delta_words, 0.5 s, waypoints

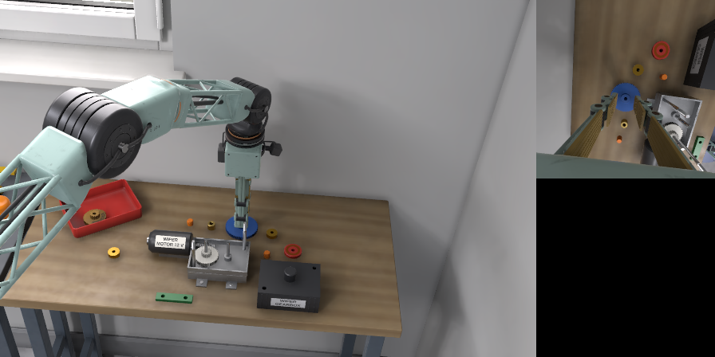R -7 1180 1236, 0 100 0, -6 0 -100, 42. Camera 1237, 3 65 76, 100 -5 0

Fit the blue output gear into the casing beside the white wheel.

R down 21
